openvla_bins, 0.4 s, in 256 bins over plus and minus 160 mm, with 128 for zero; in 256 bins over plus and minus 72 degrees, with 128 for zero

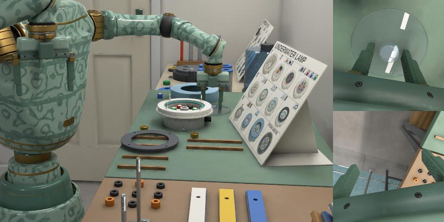R -289 -55 1192, -1 96 28, 91 -10 40, 110. L 162 -20 1787, -1 96 28, 100 3 -8, 48. Base. Camera 1319, 0 -96 -28

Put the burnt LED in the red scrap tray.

128 128 128 128 128 128 255 123 81 107 128 129 128 44 128 128 128
